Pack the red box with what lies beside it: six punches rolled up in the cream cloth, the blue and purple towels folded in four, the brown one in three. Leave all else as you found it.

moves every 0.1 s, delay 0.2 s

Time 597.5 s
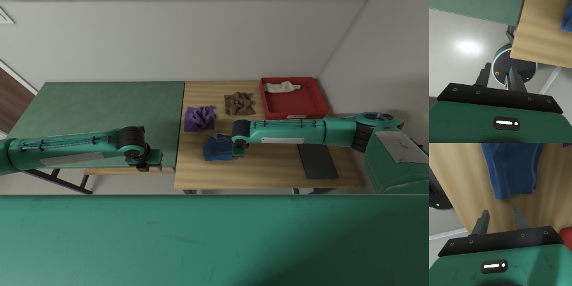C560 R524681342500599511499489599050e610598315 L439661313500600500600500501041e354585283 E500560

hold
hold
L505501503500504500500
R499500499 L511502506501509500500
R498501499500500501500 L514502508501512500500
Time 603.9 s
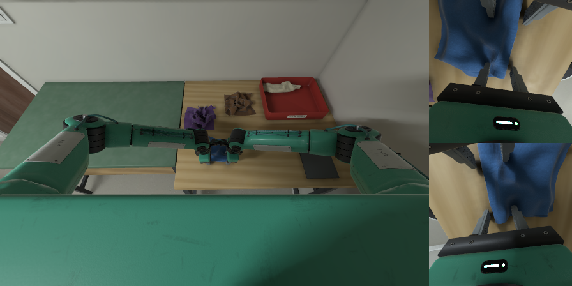C560 R516702343486599507499493600047e604608311 L493701342513599507501507400044e405605317 E500560

R500501500 L500502499
R500501499 L500502499
R499501499 L500501499
R499501499500500501491 L500501500500500500494
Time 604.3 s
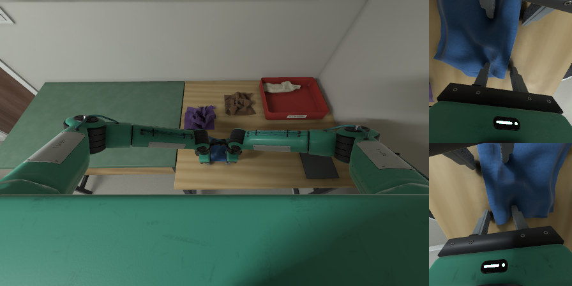C560 R516702343486599507499493600047e603609311 L493702343513599507501507400044e405605317 E500560

R500501500 L500501500
R500500500500500500492 L500501501500500500492
R500500500
R499501500500500500492 L500501501500500500492
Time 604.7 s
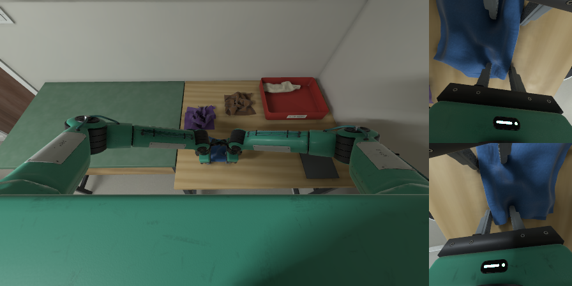C560 R516703343486599507499493600039e603609311 L493702343513599507501507400038e405606317 E500560

R499501501 L500501501
R500501501500500500492 L500501501500500500492
R500501501
R500501501500500500494 L499502500500500500492
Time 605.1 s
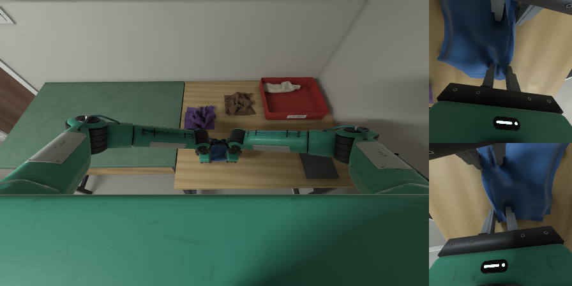C560 R516703344486599507499493600023e603609312 L493702344513599507501507400023e406606318 E500560

R500501501 L499501501
R500501502500500500495
R500501502500500499495 L499502501
L499502501
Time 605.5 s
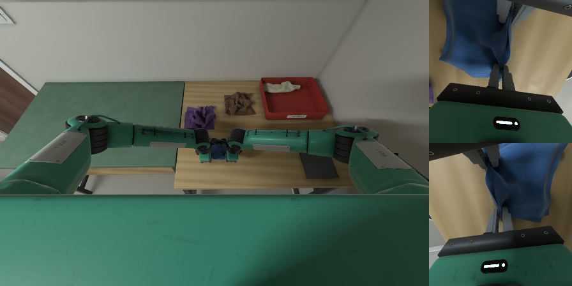C560 R516703345485599507499493600009e603609312 L493702344513599507501507400008e406605318 E500560

hold
R501502500 L499501500
R501501500500500500490
hold
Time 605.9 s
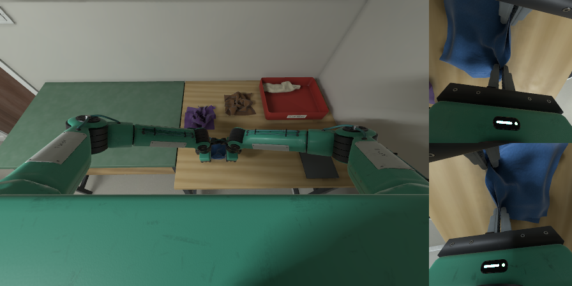C560 R515703345486599507499493600004e602609312 L493702345514599507501507400007e406605318 E500560

hold
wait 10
R501496501 L498496501
R501490503 L498490502
R501485504 L499485503
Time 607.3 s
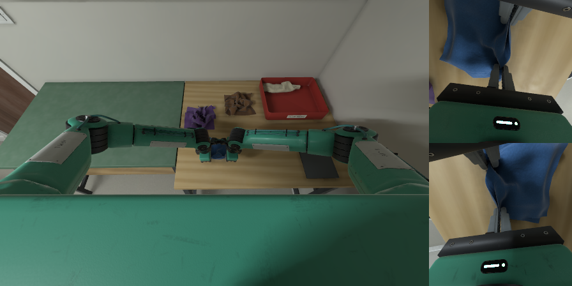C560 R515703345486599507499493600003e602609312 L493702345513599507501507400007e406605318 E500560

R502482504 L499482503
R502479504 L499478505500500500495
R502476505 L499476506
R502475507 L499475507
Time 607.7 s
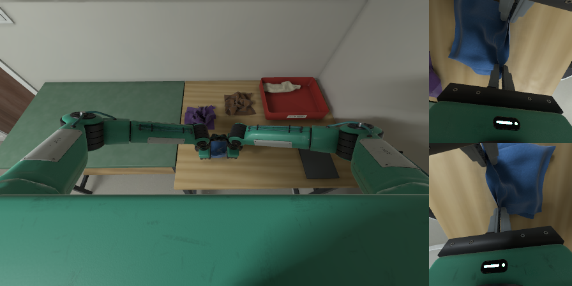C560 R516697347486599507499493600003e604607312 L493696346513599507501507400007e404603318 E500560

R502474508 L499474509
R502473509 L498474510
R502473510 L498473510e497483507
R502473511 L498472510
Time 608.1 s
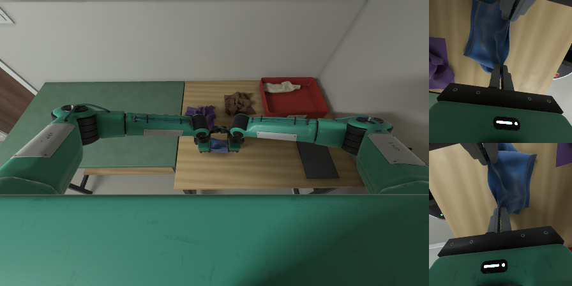C560 R516686350486599507499493600003e606602314 L493685350514599507501507400005e402598320 E500560

R503473511 L498472512
R503475511e501485508 L498474512500499500500
R503475512 L498475512
R503476512 L498477512
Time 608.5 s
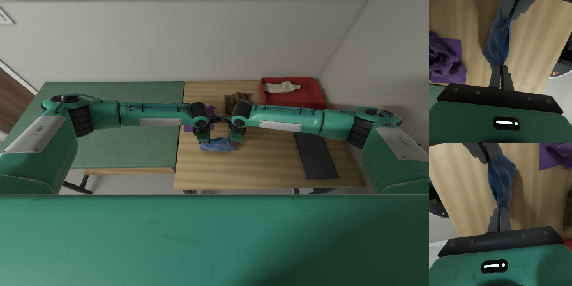C560 R517675355485599507499493600003e608597317 L493674355514599507501507400005e401591323 E500560

R503478511 L498478512
R503481511 L497480510
R503483510 L497482510
R503485508500501499500 L497485508
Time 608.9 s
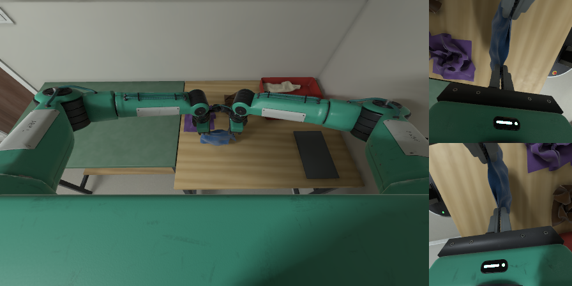C560 R517665360485599507499493600003e608591319 L493664360514599507501507400005e400586325 E500560

R503488506 L497488507
R503494503 L497493504
R503498501
hold
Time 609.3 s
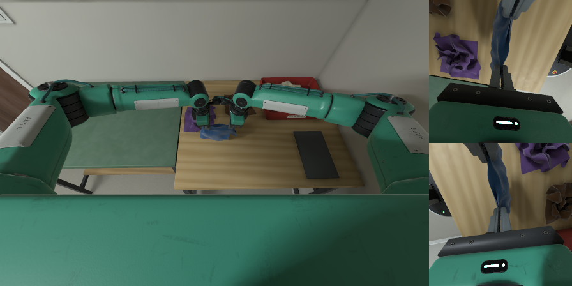C560 R517659364485599507499493600003e608588320 L493659363514599507501507400005e400583326 E500560

hold
hold
hold
hold
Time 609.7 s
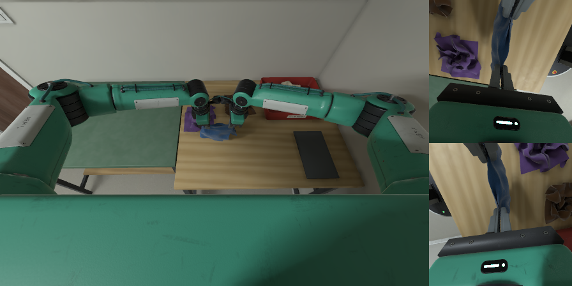C560 R517659364485599507499493600003e608587321 L493658363514599507501507400005e400583326 E500560

hold
hold
hold
hold
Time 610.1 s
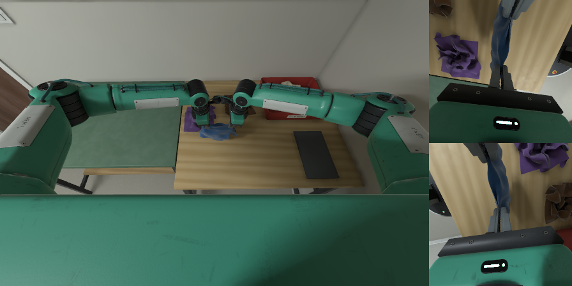C560 R517659364485599507499493600003e608587321 L493658363514599507501507400005e400583326 E500560

hold
hold
hold
hold
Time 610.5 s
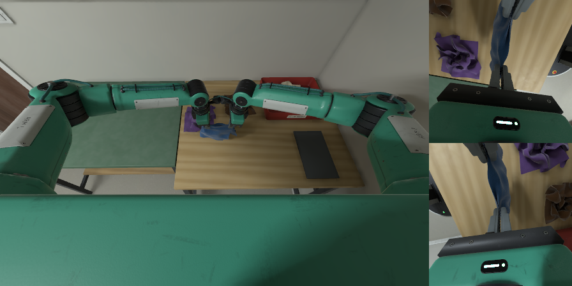C560 R517659364485599507499493600003e608587321 L493658363514599507501507400005e400583326 E500560

hold
hold
hold
hold
hold
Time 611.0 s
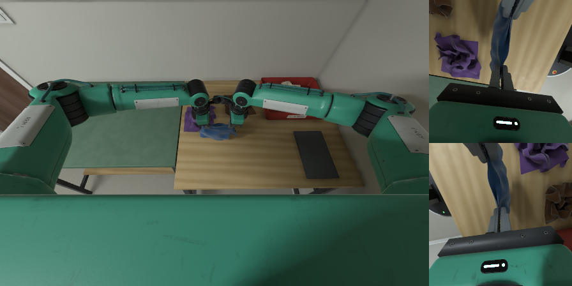C560 R517659364485599507499493600003e608587321 L493658363514599507501507400005e400583326 E500560

hold
hold
R502500499 L498500499
R501500499 Le502497502
L499500500
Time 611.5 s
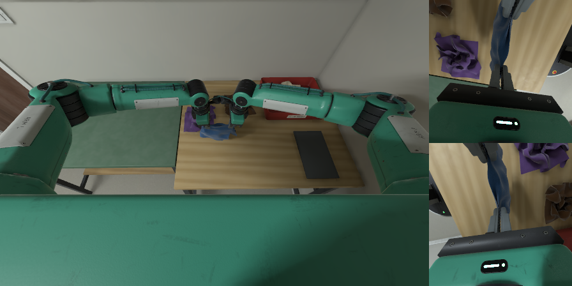C560 R517659364485599507499493600003e608587321 L493658363514599507501507400005e400583326 E500560

R500500500 L500499500
hold
R500500499 L499500499
hold
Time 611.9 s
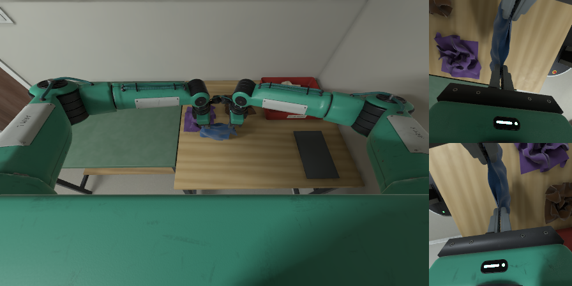C560 R517659364486599507499493600003e608587321 L493658363514599507501507400005e401582327 E500560

hold
hold
hold
hold
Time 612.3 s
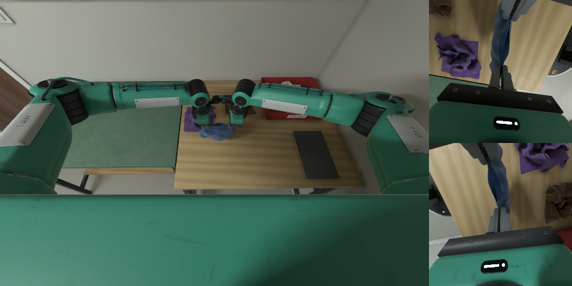C560 R517659364486599507499493600003e608587321 L493658363514599507501507400005e401582327 E500560

hold
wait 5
R501504501501500500500 L499504501502500500500
R501509503503500500500 L499509503503500500500
R501514504504500500500 L499513504504500500500
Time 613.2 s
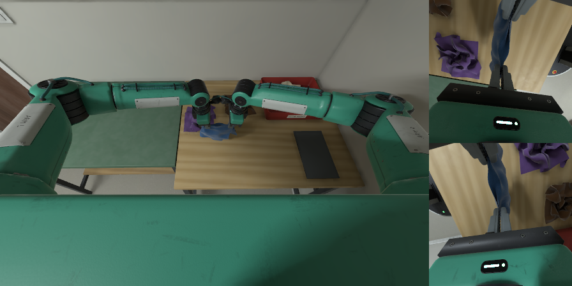C560 R517659364486599507499493600003e608587321 L493658363514599507501507400005e401582327 E500560

R501515503505500499500 L499515503505500500500
R501517501506500499500 L499517501506500500500
R500518499507500500500e499507497 L499518499507500501500
R501520497507500500500 L499520496507500501500
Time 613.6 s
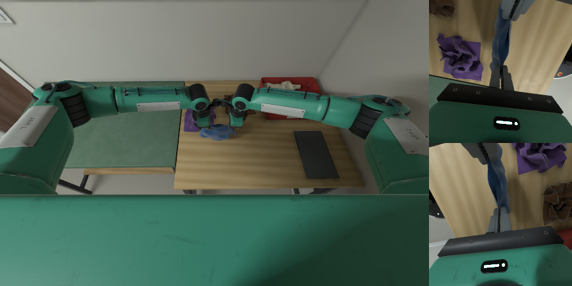C560 R517664366486598512499488599003e607590320 L493663365514598512501512401005e401584326 E500560

R501521495507500500500 L499521494507500500500
R501522492507500500500 L499521493508500500500
R501521490508500499500 L499521491508500500500
R501521488508500499500 L499521488508500500500
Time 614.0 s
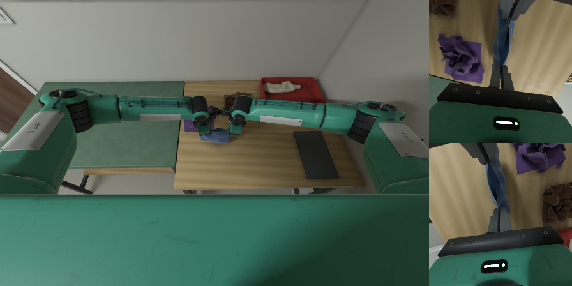C560 R517672365485597521499479598003e607594318 L493671364514597521501521402005e401589324 E500560

R501521488508500500500 L499521487508500500500
R501521487508500500500 L499521486508500501500
R501521485508500500500 L499521485508500501500e502515493
R501519485508501499500 L499519485508500500500
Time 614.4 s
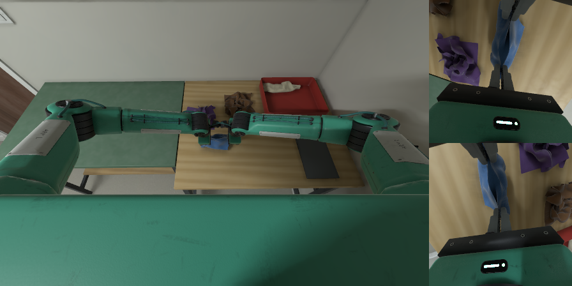C560 R517681361486594531499468595003e608600314 L493680361514594532501532405005e401595321 E500560

R501518485508501499500 L499518485508500500500
R501517485508500500500 L499517484507500501500
R501517484507500500500 L499516484507500501500
R501516485507500500500 L499515485507500500500
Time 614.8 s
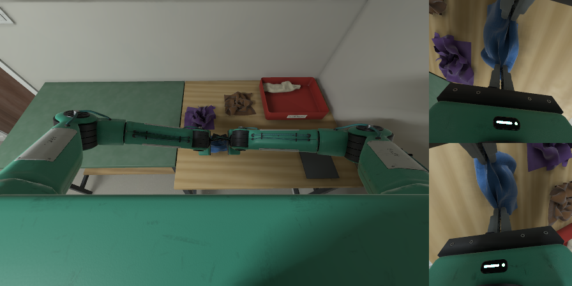C560 R517689355486590542500458591003e609607310 L493688355514590542501542409004e401602318 E500560

R501514486507500499500 L499515485507500500500
R501513487506500499500e498511491 L499513486506500500500
R501512488505500500500e498509492 L499512487506500501500
R501511489505500500500e499509492 L499511489505500501500
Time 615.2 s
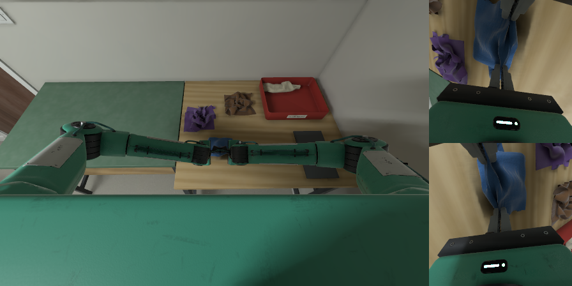C560 R517696350485585550499449586003e609613304 L493695349514585550501551414004e401609313 E500560

R501509490504500499500 L499509490504500500500
R501505494 L499505493
R501502497501500500500
hold
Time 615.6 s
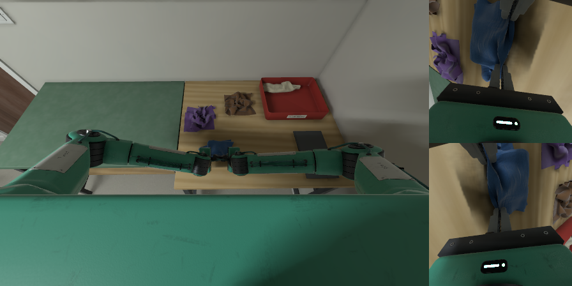C560 R517700345485582556499444583003e609617301 L494699345514582556501557418005e402614310 E500560

hold
L498500499501500501510
L498499499501500501511
R500500499 L499498498
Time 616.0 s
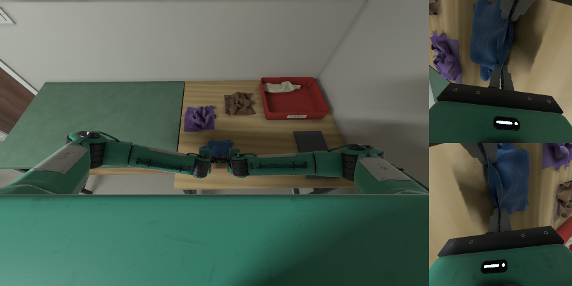C560 R517701345485581556499443582003e609617300 L494699345514581557501557418005e402614310 E500560

L500497499500500500509
L500497499
L500497499499500500500
L500496498497500500500
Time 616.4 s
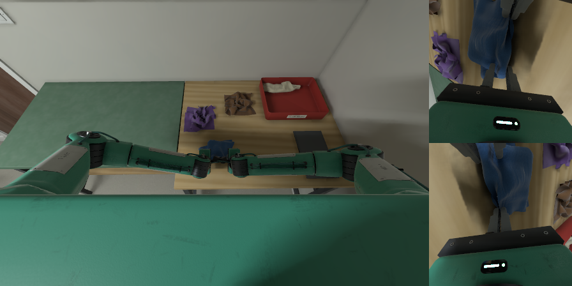C560 R517701345485581556499443582003e609617300 L493699344513581557501558418024e402614310 E500560

L500495497495500499505
L499494495493500499500
L498494495491500499503e497488508
L498493495490500499500
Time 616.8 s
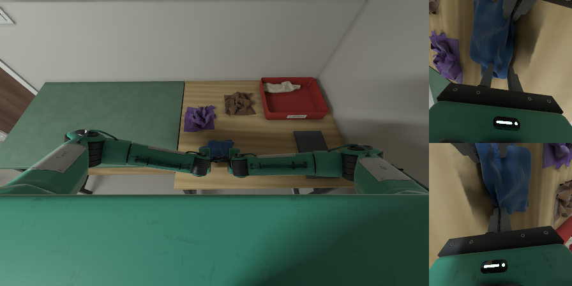C560 R517701345485581556499443582003e609617300 L493698344514583554501554416030e401613310 E500560

L498492494488500499505
L498491494488500499500
L498490495488500499503
L497490496487501499500
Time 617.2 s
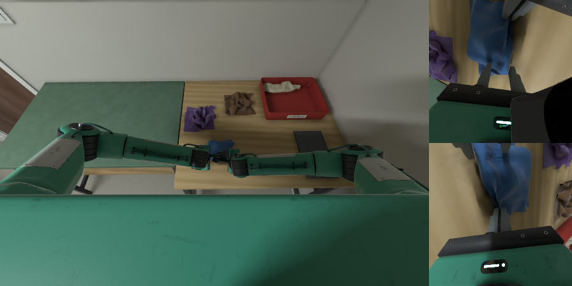C560 R517701345485581556499443582003e609617300 L492695342515590541502541409038e399608313 E500560

L496491498488501499503
L495494501489500499500
L494497503490500499503
L495499504492500499500
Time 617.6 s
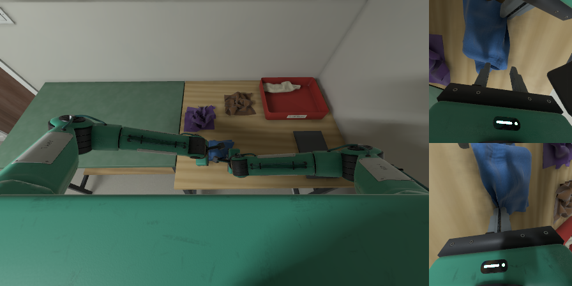C560 R517701345485581556499443582003e609617300 L491691341516596524501524403044e397602316 E500560

L497500503493500499500
L498500501496500500500
L499499500
L500499499
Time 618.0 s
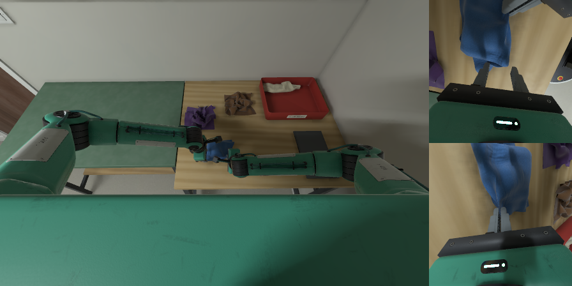C560 R517701345485581556499443582003e609617300 L489691342518598512501511401047e396599317 E500560

hold
R500499499501500500510
R500499499501500500506 L499498501500498500500e501497502
R500498499500500500509 L498496502500495500500
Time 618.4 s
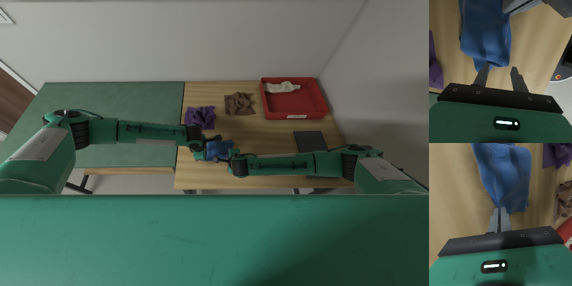C560 R517701345485581556499443582003e609617300 L489691342517598510501510401047e397599317 E500560

R500497500 L497495504499493500500
R500496500500500500508 L496495504499492500500
L497494505499492500500
R500496499 L497494504499492501500
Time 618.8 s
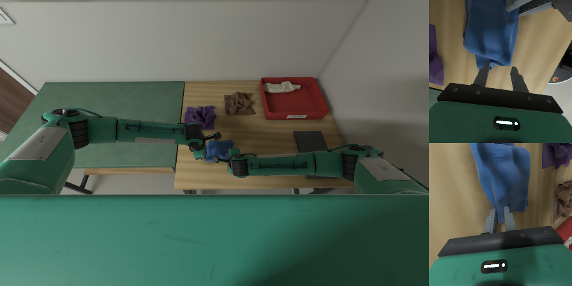C560 R517700345485581556499443582024e609617300 L488690344516598511509509401047e396598317 E500560

R501494497 L498494505499491501500
R502492495 L498494506499491500497
R503491493 L498494507498490500500
R504491494500501500500 L498494508498490500500
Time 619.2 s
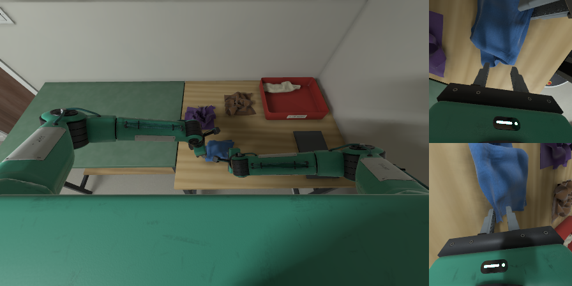C560 R517699345485581556499443582024e610617300 L487688346514598511520508402047e396598317 E500560

R505490495499503500500 L500494508499489500500
R506490495498505501503 L501494508499489501500
R506490495498507502500 L501495509499489501500
R508490495497510502500 L502495511499488500500
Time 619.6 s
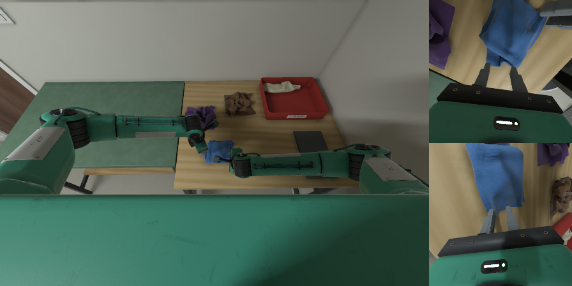C560 R519694342487582556502444583025e612616299 L487685350512599511536506407044e396598318 E500560

R509490497496511502500 L503496510498487500500
R509491498495512503500 L504496510498487501500e512500506
R510491498495512503500 L506497510499488501500e512500506
R512491499496512503500 L506498510499488500500e512502504
